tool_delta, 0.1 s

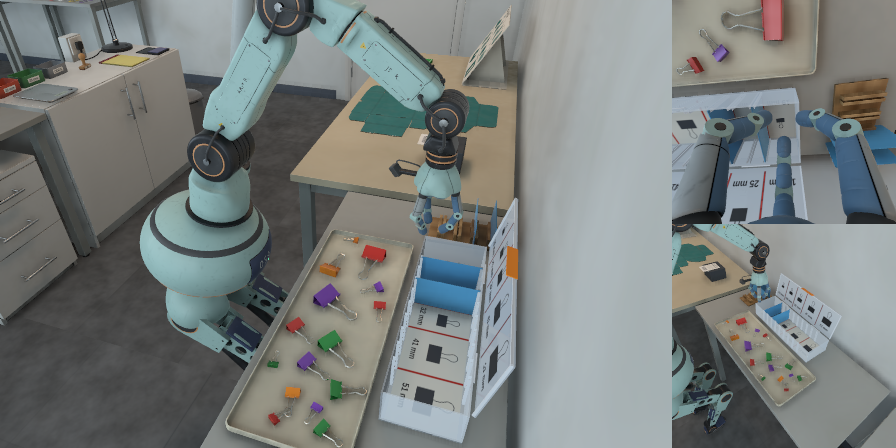R 204 589 813, 0 100 -1, 80 1 60, 32, tips 0 -24 147, 21 12 146, -20 12 147. Base. Camera 714, 0 59 81, 100 0 0

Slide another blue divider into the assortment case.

R516526500500501519500i500500500m500500499 B500500500
